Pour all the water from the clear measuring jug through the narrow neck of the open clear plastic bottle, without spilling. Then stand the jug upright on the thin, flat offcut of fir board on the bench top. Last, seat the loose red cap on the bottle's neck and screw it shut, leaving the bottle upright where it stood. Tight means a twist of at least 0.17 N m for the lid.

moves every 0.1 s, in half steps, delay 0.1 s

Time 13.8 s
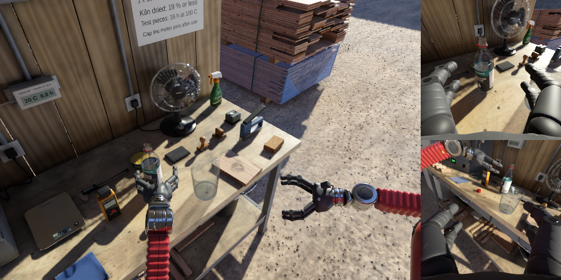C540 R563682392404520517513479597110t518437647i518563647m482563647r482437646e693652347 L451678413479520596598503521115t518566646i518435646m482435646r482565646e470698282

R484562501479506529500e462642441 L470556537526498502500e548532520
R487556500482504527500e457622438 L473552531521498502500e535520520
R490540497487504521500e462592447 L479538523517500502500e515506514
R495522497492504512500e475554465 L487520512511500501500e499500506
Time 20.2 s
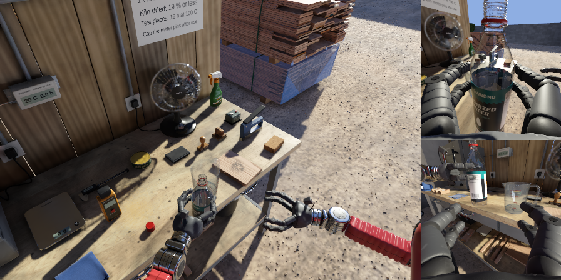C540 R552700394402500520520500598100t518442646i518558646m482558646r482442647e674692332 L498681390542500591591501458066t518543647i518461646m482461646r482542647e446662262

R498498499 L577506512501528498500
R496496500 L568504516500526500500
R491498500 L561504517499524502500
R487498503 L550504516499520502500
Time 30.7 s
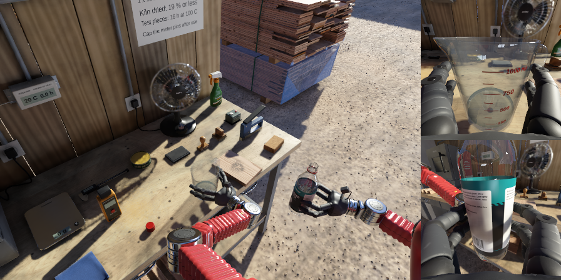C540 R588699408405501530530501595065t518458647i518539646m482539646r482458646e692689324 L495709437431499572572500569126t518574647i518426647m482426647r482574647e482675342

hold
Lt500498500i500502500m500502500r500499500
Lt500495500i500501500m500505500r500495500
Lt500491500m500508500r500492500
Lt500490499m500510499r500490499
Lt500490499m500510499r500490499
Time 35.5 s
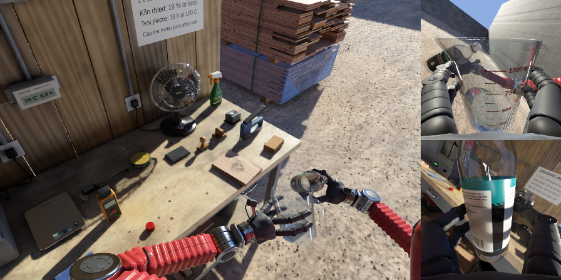C540 R593694421404482523529440575065t518458647i518539646m482539646r482458646e673694330 L566665367594492534524446419115t518563648i518432648m482439647r482560647e443642308

R504494511516498499500 L567478469482538491500
R503494508512500499500 L566478471482538491500
R503494504506500501500 L566478471482538491500
R501496498504500502500 L564480471484536492500
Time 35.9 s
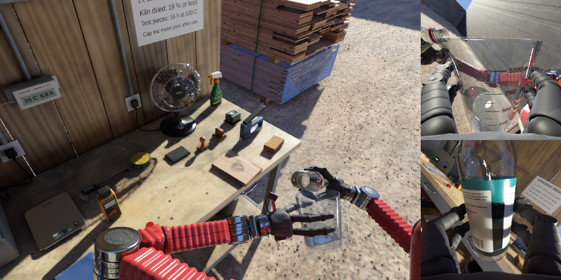C540 R594694423404480521529434569065t518458647i518539646m482539646r482458646e671692332 L579662361599489510500436423115t518563648i518432648m482439647r482560647e449642321

R499496497 L556480481484532492500t500482502i500521504m500530501
L546480494483526494500
L531482509485518495500
L516486521486510497500
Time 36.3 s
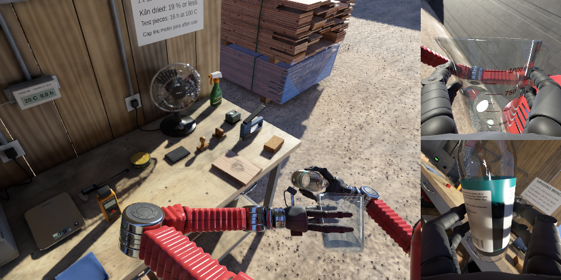C540 R594694423404479521529433568065t518458647i518539646m482539646r482458646e670692332 L591658358598483488479427435114t518563648i518433648m482439647r482560647e461640338

L508486529485504499500
L503490530487500500500
L500494527489500499500
L498496521489500499500
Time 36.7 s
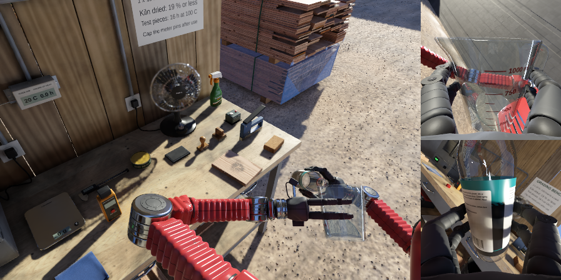C540 R594694423404479520529433568065t518458647i518539646m482539646r482458646e670692332 L592656364597481488477422442114t518563648i518433648m482439647r482560647e463638341

L499498515491498500500
L501498512494498499500
L501498507496500500500
L500498504497500501500
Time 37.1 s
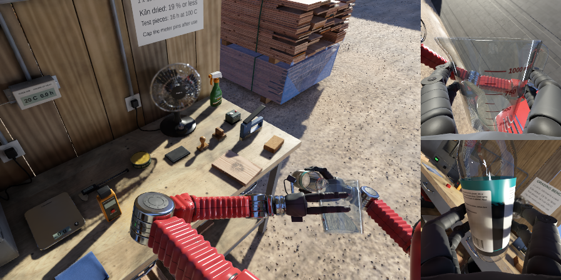C540 R594694423404479520529433568065t518458647i518539646m482539646r482458646e670692332 L592656368597480489477418447114t518563648i518433648m482439647r482560647e465638343

hold
hold
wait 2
L500496500496500500500
L499496502494500499500
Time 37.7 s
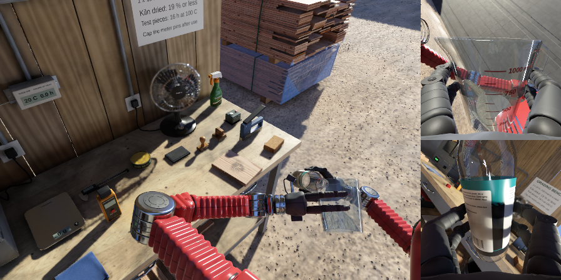C540 R594694423404479520529433568065t518458647i518539646m482539646r482458646e670692333 L592657368597480490478418448114t518563648i518433648m482439647r482560647e465638343

L499494502494500499500i500519504
L501494503491500500500
L500492504488500501500
L499492506487500500500
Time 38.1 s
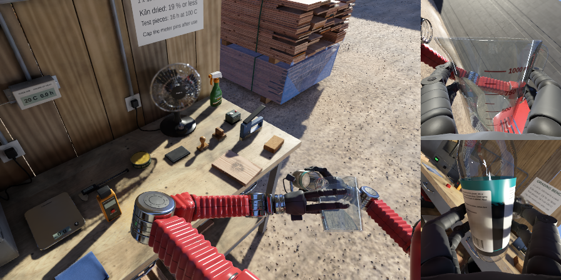C540 R594694423404479520529433568065t518458647i518539646m482539646r482458646e670692333 L592656369597479491477415452114t518563648i518432648m482439647r482560647e465638343

L498492504489500499500
L499494502491500500500
L499492502491500500500e503490504
L500492500494500499500
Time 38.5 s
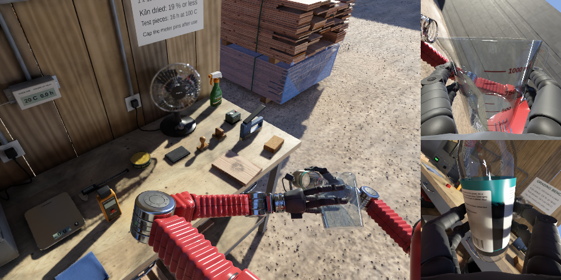C540 R594694423404479520529433568065t518458647i518539646m482539646r482458646e670693332 L592655371597479493477411461114t518563648i518432648m482439647r482560647e465636344

L501492498494500499500
L500492500494500499500
L500492500496500500500
L500492500495500502500
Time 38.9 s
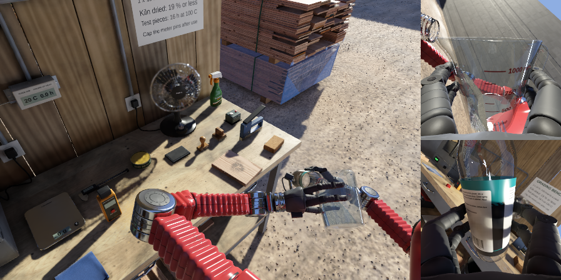C540 R594694423404479520529433568065t518458647i518539646m482539646r482458646e670693332 L592654371597478493477409464114t518563648i518432648m482439647r482560647e465636344

L500492500493500501500
L500492500494500499500
L500492500494500499500
L500492500494500499500
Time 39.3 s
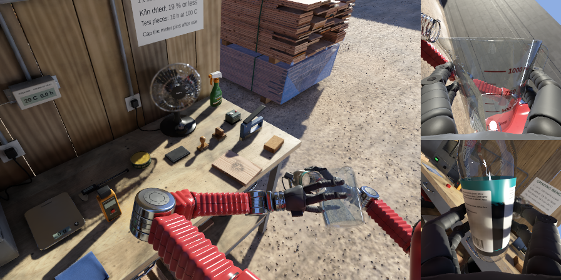C540 R594694423404479520529433568065t518458647i518539646m482539646r482458646e670693332 L592653372597478495477408469114t518563648i518432648m482439647r482560647e465635344

L500492500494500499500
L500492500494500499500t500482502m500532501r500471500
L500492500493500501500
L500492500493500501500
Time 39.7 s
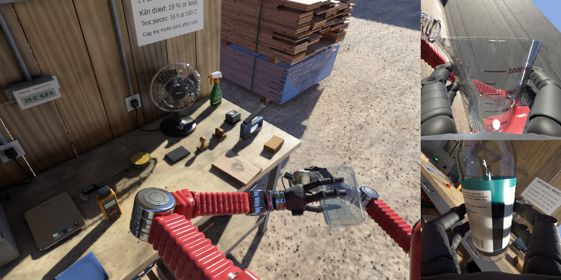C540 R594694423404479520529433568065t518458647i518539646m482539646r482458646e670693332 L592653373597477495477407473114t518563648i518432648m482439647r482560647e465635344

L500492500494500499500
Rt500518497i500471493m500470493r500532493 L500492500496500500500
L500492500496500500500
L500492500493500501500
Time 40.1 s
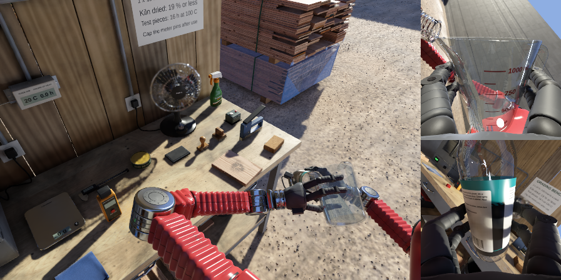C540 R594694423404479520529433568065t518458646i518539646m482539646r482459646e670693332 L592651373597477497477405478114t518562648i518432648m482439647r482559647e465634343

L500492500493500501500
L500492500494500499500
L500492500494500499500
L500492500494500499500
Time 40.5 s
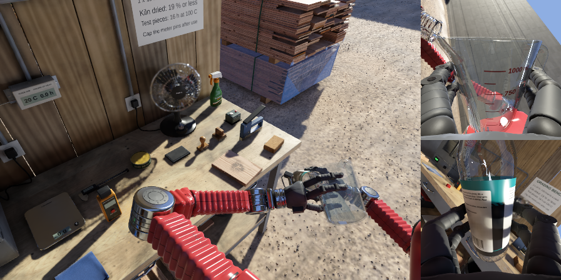C540 R594694423404479520529433568065t518458646i518538646m482539646r482459646e670693332 L592651374597477498477404483114t518562648i518432648m482439647r482559647e465634343

L500492500496500500500
L500492500496500500500
L499494502494500499500
L499494502493500501500
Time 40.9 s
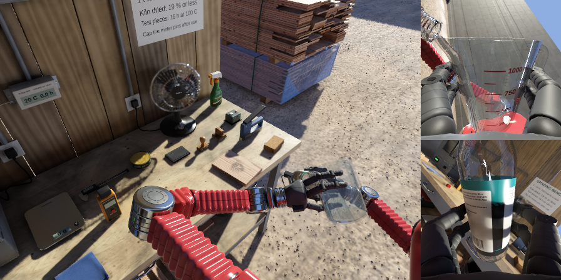C540 R594694423404479520529433568065t518458646i518538646m482539646r482459646e670693332 L592650374597477499477404487114t518562648i518432648m482439647r482559647e465633343

L500492500493500501500
L500492500494500499500
L501492503491500500500
L500490504489500499500
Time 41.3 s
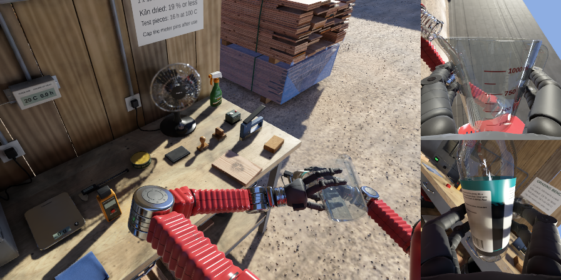C540 R594694423404479520529433568065t518458646i518538646m482539646r482459646e670693332 L591649375597477500477403492114t518562648i518432648m482439647r482560647e465632343

L500490504489500499500
L500490504491500500500
L500492504491500500500
L500492504488500501500
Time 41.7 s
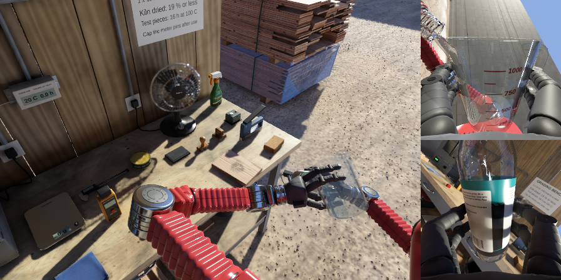C540 R594694423404479520529433568065t518458646i518538646m482539646r482459646e670693332 L591647377597476502476403499114t518562648i518432648m482439647r482560647e465632343

L500492504488500501500
L500490504491500500500
L500490504491500500500
L500492504491500500500
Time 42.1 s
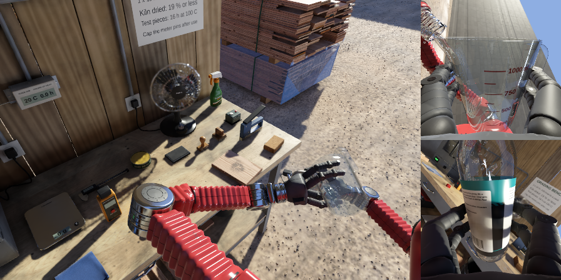C540 R594694423404479520529433568065t518458646i518538646m482539646r482459646e670693332 L591646378597477503477403506114t518562648i518432648m482439647r482560647e465631343

L501494503491500500500
L499494502494500499500
hold
Li500518504m500533501
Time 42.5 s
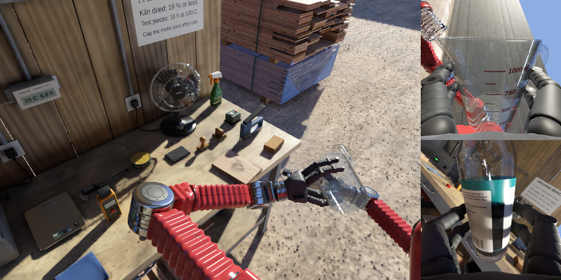C540 R594694423404479521529433568065t518458646i518538646m482539646r482458646e670693332 L591646380597477505477404513114t518562648i518432648m482439647r482560647e465630344

hold
hold
hold
hold
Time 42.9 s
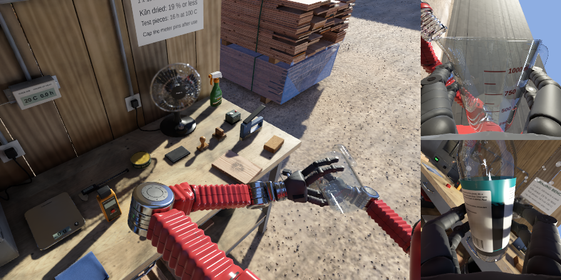C540 R594694423404479520529433568065t518458646i518538646m482539646r482458646e670693332 L591646380597477505476404513114t518562648i518432648m482439647r482560647e465630344

hold
hold
hold
hold
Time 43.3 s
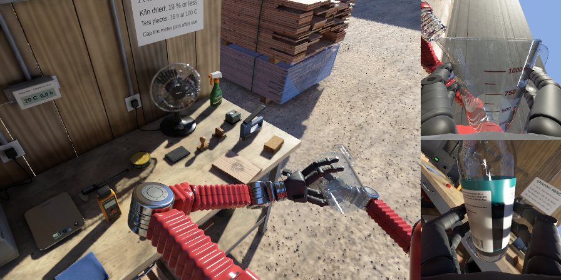C540 R594694423404479520529433568065t518458646i518538646m482539646r482458646e670693332 L591646380597477505476404513114t518562648i518432648m482439647r482560647e465630344

hold
hold
hold
hold
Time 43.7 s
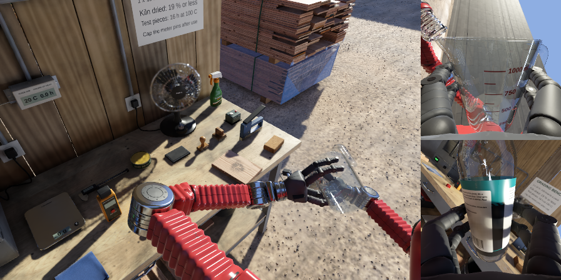C540 R594694423404479521529433568065t518458646i518538646m482539646r482458646e670693332 L591646380597477505476404513114t518562648i518432648m482439647r482560647e465630344

hold
hold
hold
hold
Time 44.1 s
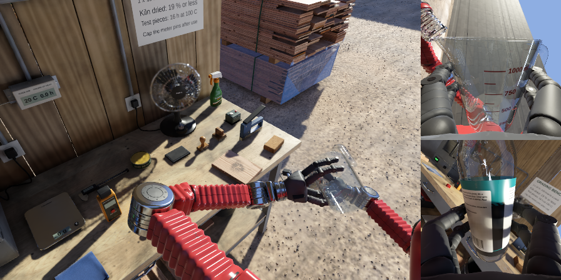C540 R594694423404479521529433568065t518458646i518538646m482539646r482458646e670693332 L591646380597477505476404513114t518562648i518432648m482439647r482560647e465630344

L501498494502500501500
L500502491506500501500
L499504488513500500500
L500506487520500501500
